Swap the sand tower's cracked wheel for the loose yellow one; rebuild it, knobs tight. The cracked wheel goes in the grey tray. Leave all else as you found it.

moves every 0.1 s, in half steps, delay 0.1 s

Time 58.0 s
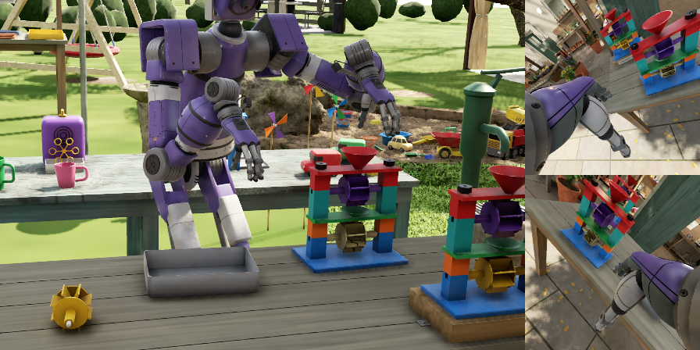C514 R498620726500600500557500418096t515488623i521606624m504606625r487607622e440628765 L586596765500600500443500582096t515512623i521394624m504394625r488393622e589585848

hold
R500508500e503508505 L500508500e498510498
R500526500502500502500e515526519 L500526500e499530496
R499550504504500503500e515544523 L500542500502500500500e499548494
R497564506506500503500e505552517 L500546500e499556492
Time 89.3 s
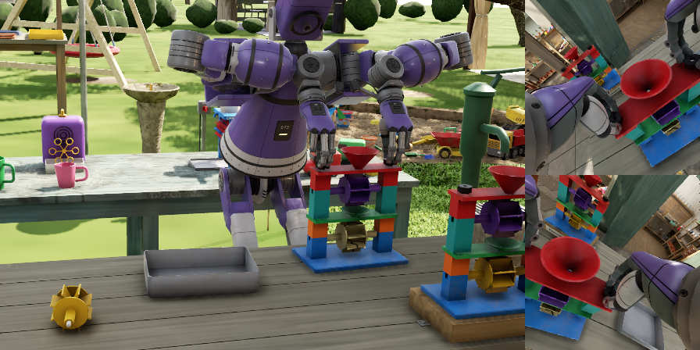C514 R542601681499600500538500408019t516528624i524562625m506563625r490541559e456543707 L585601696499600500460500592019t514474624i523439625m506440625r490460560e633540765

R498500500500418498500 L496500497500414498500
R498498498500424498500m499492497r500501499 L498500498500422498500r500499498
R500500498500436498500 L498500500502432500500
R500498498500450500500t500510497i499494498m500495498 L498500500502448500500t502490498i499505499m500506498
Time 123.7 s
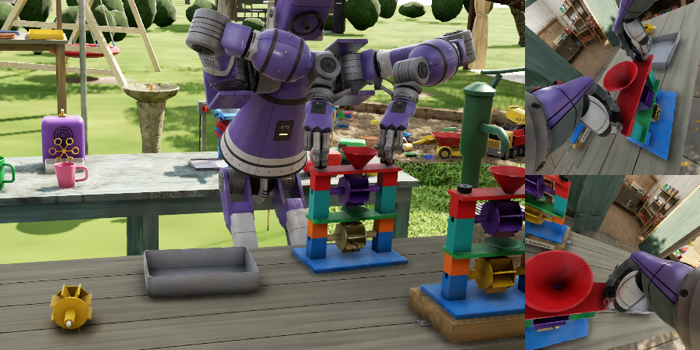C514 R542600681500600500479500402020t515528624i524563626m506564626r490540566e474531708 L584600696500600500543500590021t516475625i525440627m506438626r490460566e640541777

R500500500500496500500t501515496i498492498m500493497r500500497 L502502500500496500500t499492498i499504498m500501499r500500499
R500500500500480500500i498493498r500500497 L502502502500480500500t500484496i498507497m500504497r500500497
R498500500500466500500r500500497 L502500502500466500500t501479494i498511496m499507496
R498500500500452500500t501516496i499492497r500500497 L500500500500452500500r500500497
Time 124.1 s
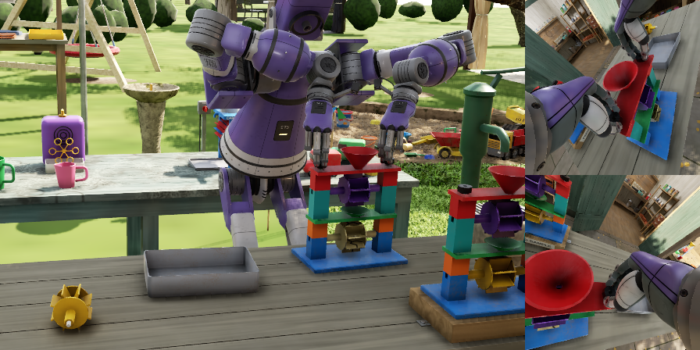C514 R542600681500600500490500400020t515528624i524563626m507563625r490540562e471532708 L584600696500600500533500595019t515472624i524440626m506437625r490460564e640540777

R500500500500442500500t500515496r500500497e444508507 L500500500500440500500m499509496r500500497e480472483
R500500500500434500500t500517495i498491497m499493497r500501497 L500500500500430500500r500500497
R498500500500428500500t500518495m499492497r500501497 L500500500502424500500t502482495r500500497
R498500500500424500500t500519494i498490497m499491496e435522512 L500500500502422500500e458474455
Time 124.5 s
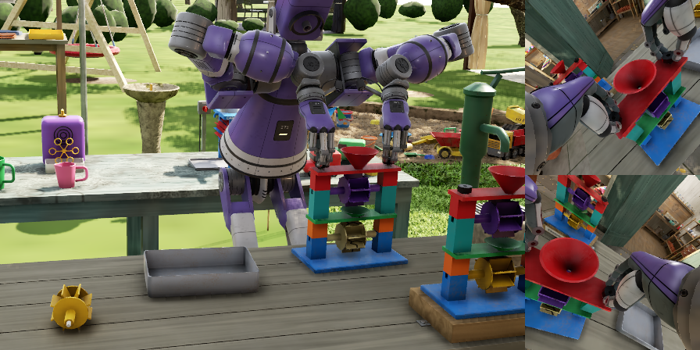C514 R542600681499600500534500406019t516529624i524563625m506563625r490541558e460535709 L584600696499600500486500599018t515472624i524440626m506437625r490460560e635536772

R498500500500422498500r500501498 L500500500500420500500r500499497
R498500500500424498500 L500500500500422498500
R498500498500428498500 L500500500500426500500e449482452
R498500498500438500500 L500500500500436500500r500499499
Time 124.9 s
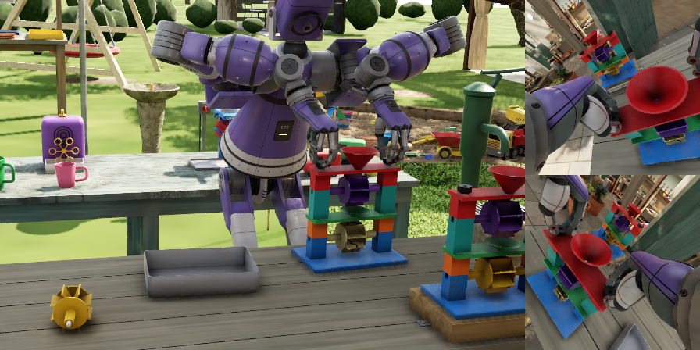C514 R542600681500600500577500437019t516529624i524563626m505563625r490542556e450540711 L584600696500600500437500577018t515472624i524441626m506437625r490459557e625531762

R498500498500448500500t499517495m500492497r500501500 L500500502500446500500t503483495
R500500500500460500500t499508498i499495499m500496499e494512499 L500500500500460500500t501492498i499505498m500504498
R500500500500474498500t500499500i500501500m501500500r500499500 L498500500500474500500t499500500i500499500m500499500r500501501
R500500500500486498500m500501500r500499500 L498500500500486500500t500501500
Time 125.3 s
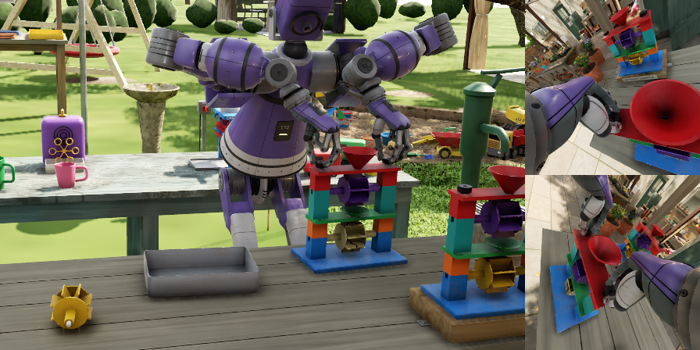C514 R542600681500600500592500462020t516528624i524564626m506564626r490543556e448542711 L584600696500600499416500555020t514473624i524440625m506437625r490458557e619530756

R500500500500494500500t500499500i500502500m500501500 Lt501501500i500498500m500499500
Rt500498500i500502500m499502500 Lt501502500i500498500m500499500
R500500500t500497500i500503500m500503500 Lt500503500i500497500m500497500
Rt499492500i500509500m500509500r500499504 Lt500508500i500488500m500490500r500500503
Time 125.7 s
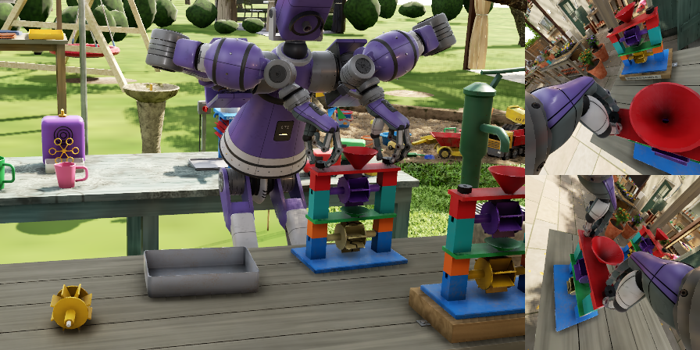C514 R542600681500600500593500464026t516526624i525566626m505566626r490542556e448543711 L584600696500600500415500553025t515475624i524437626m506434625r490459558e619531756

R500500500500502500500t499494500i499508500m501507500r500499505 L500500502500502500500t500505500m500492500r500501505
R500500500500508500500r500500507 L499500504500508500500r500501506
R500500500500516500500r500499506 L501500504500518500500r500500505
R500500500500528500500 L500500502500530500500m501500500e519496519
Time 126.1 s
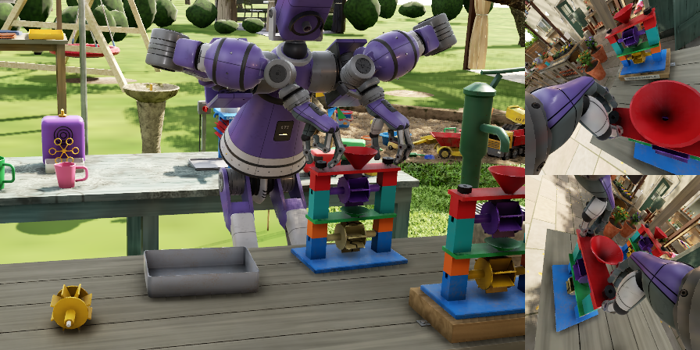C514 R542600681500600500591500459039t515520624i524574626m506573626r490541563e448542711 L584600697500600500418500558039t515480624i524426626m506426625r490460564e620531757

R500500500500540500500r500499502 L500500500500544500500i499500500r500500502
R500500500500552500500r500500501 L500498500500556500500
R502500502500558500500r500500501 L502500500500564500500
R502500500500566500500e533472495 L502500500500574500500e549516550
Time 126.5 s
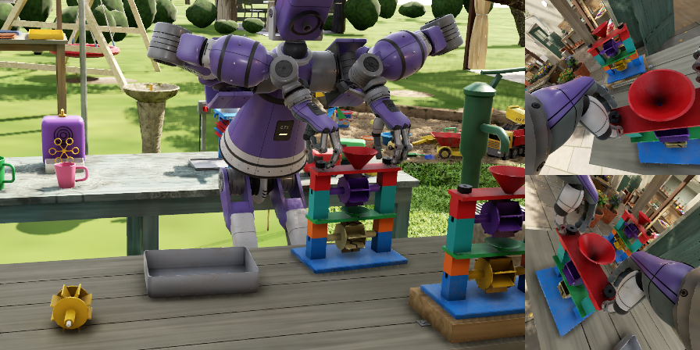C514 R542600681500600500572500431039t515520624i524574626m506573626r490540566e451538711 L584600697500600500445500584039t515480624i523426626m507426625r490460566e628532764

R502500500500570500500t500505500i500494500m500495500 L500500500500578500500t500496500i500505500m500504500
R500500500500574500500m500494500 L500500500500580500500t500495500m500505500
R500500500500574500500t500505500i500493500m500494500e558476491 L500502500500578500500i500506500m500505500e538522542
R500500500500568500500t500504500i500493500m500494500 L502500500500574500500t500496500i500506500m500505500
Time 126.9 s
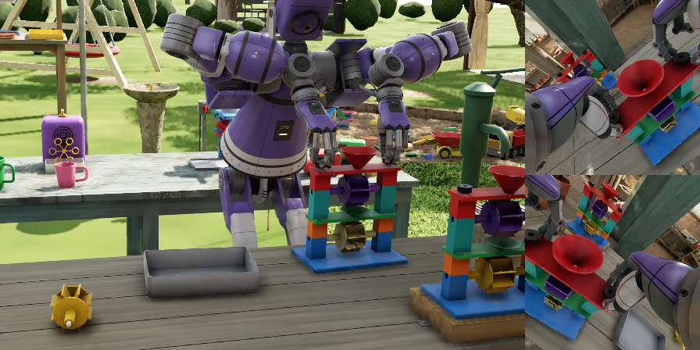C514 R542600681500600500530500405028t515524624i524568626m506568626r490540566e461533709 L584600697500600500498500600030t515476624i523431626m507431625r490460566e636536773

R502500500500560500500t500504500i500493500m500494500 L502498500500566502500t500497500i500506500m500505500
R502500500500552500500t500504500i500493499m500494499 L500500500500556502500t500496500i500506500m500505500
R500500500500540500500t500499500i500498499m500494499 L500500498500544500500t500496500i500506500m500505500
R500500500500528500500t502505499i499495499m500497499e528490500 L500500500500532500500t500499500i500503499m500501500
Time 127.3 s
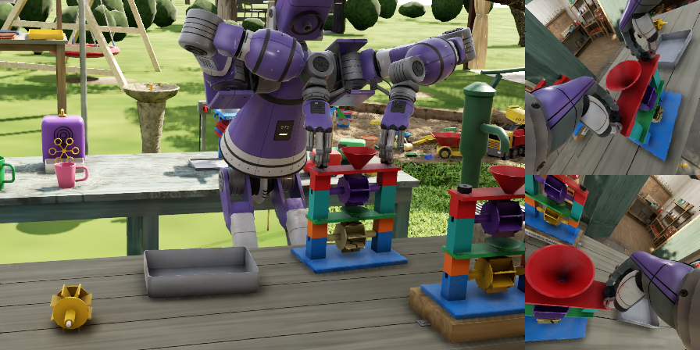C514 R542600681500600500492500400021t514526625i524563626m506562626r490540566e471531708 L584600697500600500538500593022t515474625i524437626m507436625r490460566e640540777

R500500502500514500500t503513497i499493498m500495498r500500497 L500500500500516500500t500491498i499505498m500503499r500500499
R500500502500500500500t503518495i499491497m500494497 L502500502500500500500t501484495i499507497m499505497r500500497
R500500502500486500500m500493497r500500497 L500500500500486500500t501481495i499509497m499507497
R500500500500472500500t503517495i498490497m499492497r500500497 L500500500500470500500r500500497e494482499
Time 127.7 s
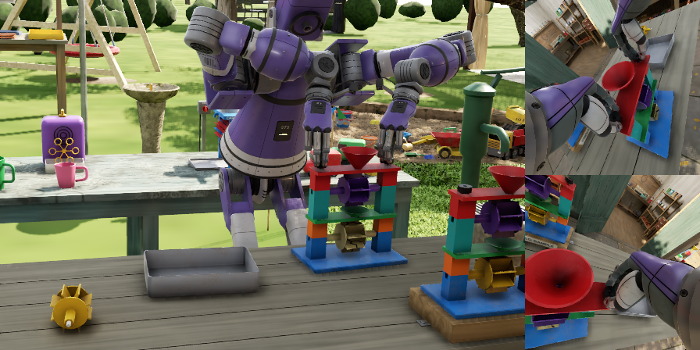C514 R542600681500600500490500400019t515528624i524562626m506562625r490540563e471530708 L584600697500600500540500592020t515472624i524438625m506437625r490460563e640541777

R500500500500460500500i498489497 L500500500500456500500t502482495i498511497m500508497r500500497
R500500500500448500500t502517495r500500497 L500500500500444500500r500500497
R500500500500438500500 L500500500500436500500m500509497r500500497e475474476
R500500500500432500500t502518495m500492497r500501497 L500500500500428500500
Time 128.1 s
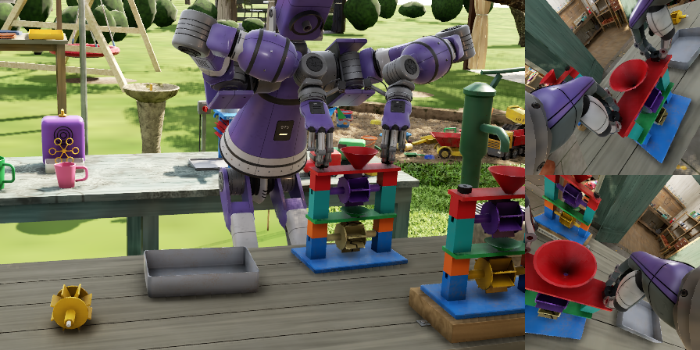C514 R542600681500600500525500403019t515528624i524563626m505561625r490540560e462533709 L584600697499600500504500600019t514472624i524438626m506437625r490460560e637536775

R500500500500430500500t502519494i498488496e446518512 L498500500500424500500r500499497
R500500500500428500500r500501498 L498500500500420500500
R500500500500428500500r500501498 L498500500500422500500e448474447
R500500500500432500500 L498500500502428500500r500499499
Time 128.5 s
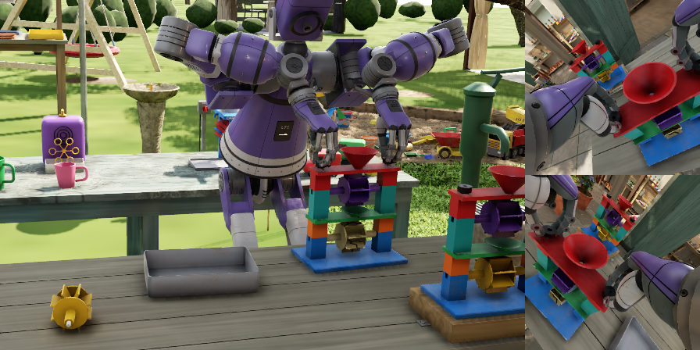C514 R542600681500600500568500427018t515528624i524562626m506561625r490542557e452537711 L584600697500600500452500588019t514472624i524438626m506437625r490459557e629532766

R500500500500438500500t501512497i499493498m500495498 L498500502502434500500t502489497i499506498m500505498
R498500500500450500500t500502500i500499500m500499500r500500501 L498500502500444500500t500498500i500501500m500501500r500500501
R498500500500458500500t500499500i500501500m500501500r500499501 L498500502500456500500t500501500i500499500m500499500r500501501
R498500500500470500500t500499500i500501500m500502500 L498502500502470500500t500501500i500499500m500499500e474492482
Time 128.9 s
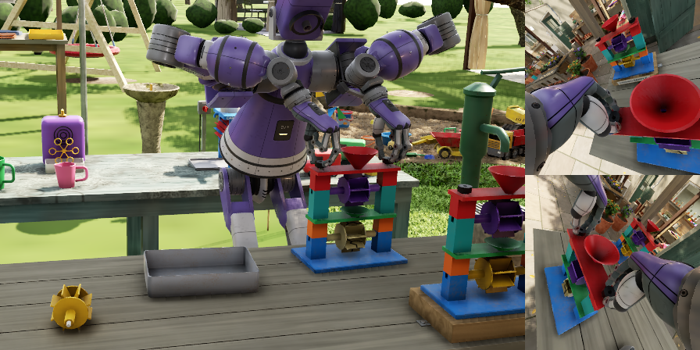C514 R542600681500600500591500457021t516527625i525564626m506562626r490542557e449541711 L584600697500600499421500562022t513473624i525437626m506436626r490459557e621530758

R500500500500484500500t500498500i500502500m500502500 L500502500502482500500t501502500i500498500m500498500
R500500502t500498500i500502500m500503500 Lt501502500i500498500m500498500
R500500502500498500500t500493500i499509499m500509500r500500503 Lt502507500i499491500m500493500r500500502
Ri499509499m500510500r500499505 L500500500i499491500m500492500r500501505
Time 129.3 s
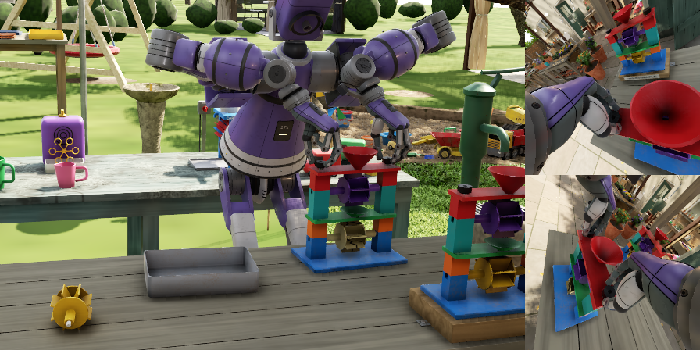C514 R542600681500600500593500464029t516524624i525568626m506567626r490541558e448543711 L584600697500600500417500555029t514476624i524433626m506432626r490459558e619529757

Rt500496500r500499506 Lt501504500r500501506
Ri500502500r500500505 Li500497499r500500505
R500500500500506500500r500500504 L500500502500506500500r500500503
R500500500500516500500e504486503 L499500504500512500500r500500502
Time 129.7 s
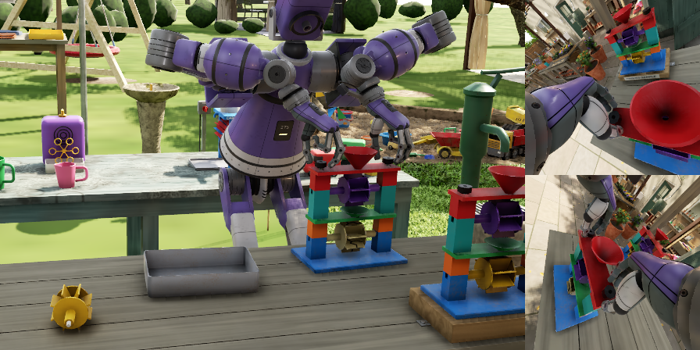C514 R542600681500600500593500463040t515520624i524574625m506574626r490540565e448543711 L584600697500600500417500556039t515480624i524426625m506426626r490460564e619529757

R502500502500530500500 L499498504500526500500
R502500502500546500500 L500500502500538500500
R500500502500562502500 L500500500500552500500
R500500500500574502500e533464499 L500500500500562500500
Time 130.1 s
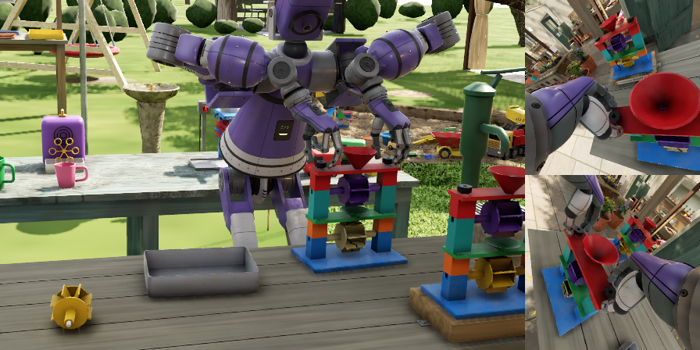C514 R542600681500600500578500437040t515520624i524574626m506574626r490540566e450538711 L584600697500600500434500575040t515480624i524426625m506426626r490460565e624530761

R502500500500584500500 L500500500500570500500e549514548
R502500500500590498500 L502500500500574502500
R500500500500592500500 L502500500500576502500
R500500500500594500500t500503500i500497500m501497500e587474487 L502500500500578500500t500498500i500501500m500503499e541524549
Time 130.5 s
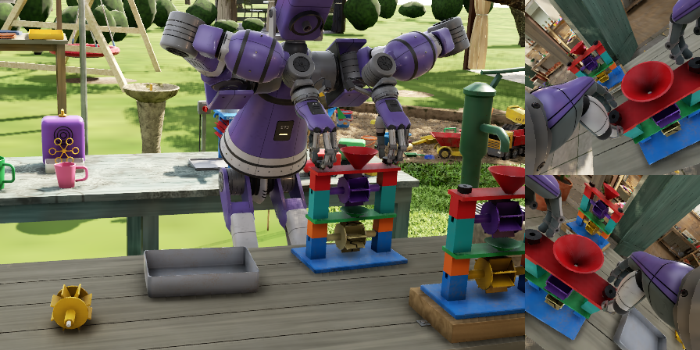C514 R542600681500600500527500404040t515520624i524574626m506574626r490540566e461532710 L584600697500600501480499598040t515480624i524426625m506426626r490460565e634534771

R502500500500590500500t500505500i500494500m501494500 L500500500498574500500t500495500i500504500m500506499
R502500500500584500500t500505500m500494500 L500498500498568500500t500495500
R500502500502574500500t499505500i500494500m500494499e571490497 L500500498500560500500t500495500i500504500m500505500
R502502500502558500500t499504500i500494500m500494499 L502500498500548500500t500496500i500504500m500504500
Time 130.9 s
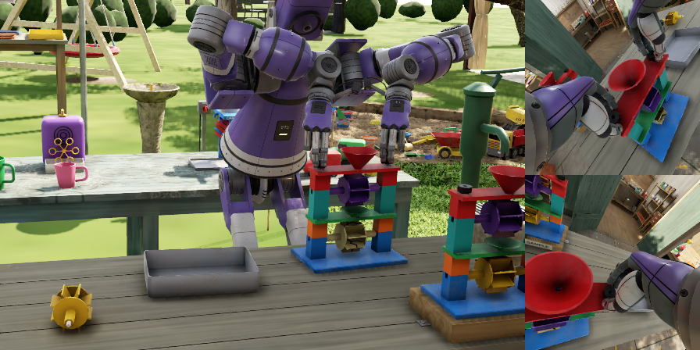C514 R542600681500600500468500405027t515525624i524568626m506567626r490540566e478529708 L584600697500600500528500596029t515475624i524430625m506432625r490460565e639539777

R500500500500542500500t500504500i500494500m500494500 L500500500500534500500t500496500i500504500m500504500
R500500502500528502500t500505500i500494500m500495500 L500500500500524500500t500496500i500504500m500504500
Rt501503499i499498499m500499499 Lt500501500i500504500m500504500
R500502500500504500500t502511497i499495498m500496497r500500498 Li500504500m500499500
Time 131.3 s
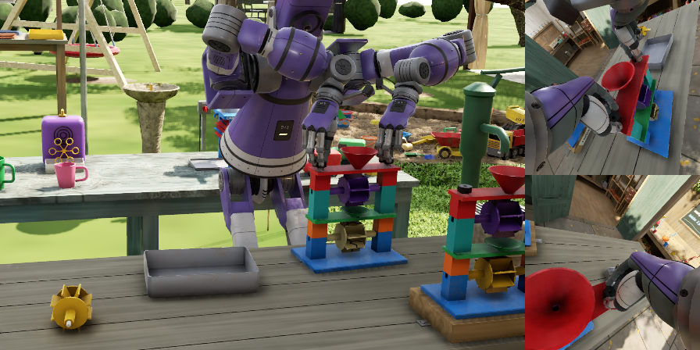C514 R542600681500600500448500414021t514527625i524564626m507564626r490540566e484529708 L584600697500600500545500589023t516473625i524435625m506436625r490460565e640541777

Rt503519494i498491497m499492496r500500497 Li500504500
R500500500t503521493i498489496m499491496r500500497 L500500500500500500500i500504500
Rm499490496r500500497 Lt499496500i500501500m500501500
Ri498488497r500500497 Lt500491498i499503499m500504499r500499499
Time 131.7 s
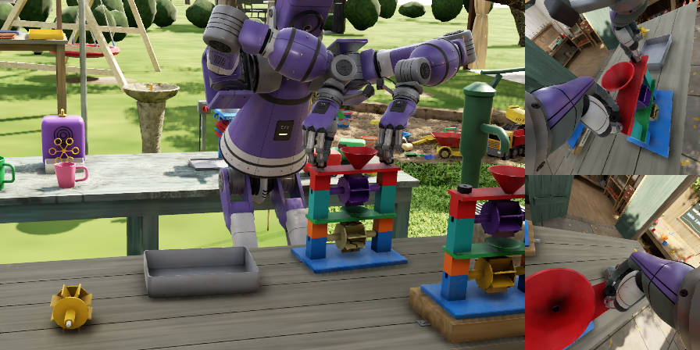C514 R542600681500600500448500415019t514529624i524563625m506563624r490540562e484529708 L584600697500600500545500589023t516474625i524438626m506435625r490460565e640541777

Rt503520494r500500497 Lt500489497i499504498m500505498r500500497
R500498500m500491497r500501497 L500502502t500489497m500505498
R500498498 Lt500488497i499506498m500505498r500500497
Lt500486496i499507498m500506498r500500497
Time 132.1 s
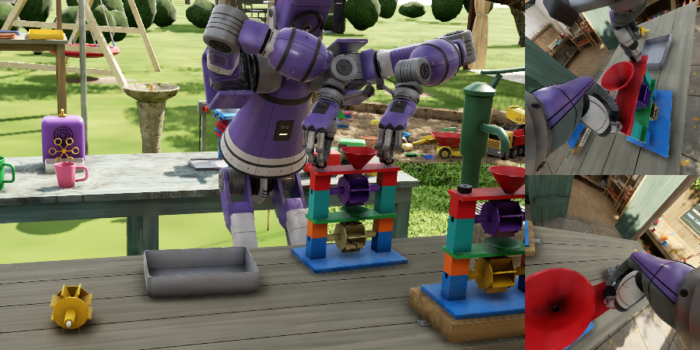C514 R542600681500600500448500414019t514529624i524563626m506562625r490541558e484529708 L584600697500600500545500589020t516472624i524438625m506436625r490460562e640541777

Rt503521493i498489496r500501498 Lr500500497
Lr500500497
R500498500 Lr500499497
R500496500500496500500r500501499 L500500500500498500500
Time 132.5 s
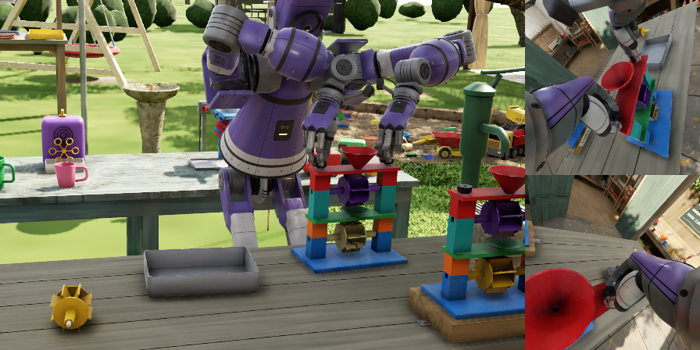C514 R542600681500600500448500414019t514529624i524563626m506562625r490542557e484529708 L584600697500600500545500589019t516471624i524438625m506436625r490459558e640541777

R500494500500490500500 L500498500500490500500e498490502
R500494500500478500500 L500496500500478500500r500499499e494480501
R500494500500462500500 L500496502500462500500
R500496500500448500500 L500498502500448500500
